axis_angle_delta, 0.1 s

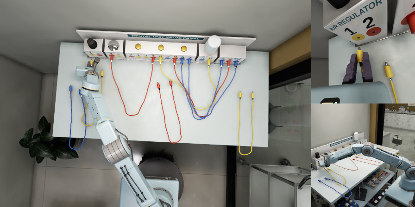R 791 387 56, 76 18 -62, 1 -96 -27, 13. Base. Camera 494 35 1264, 9 1 -100, 5 -100 0

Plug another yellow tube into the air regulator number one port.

position: 0.9 -0.1 0.0; rotation: 0.90 -0.30 0.30 0.8; gripper: 0.0
base: 0.0 0.0 0.0
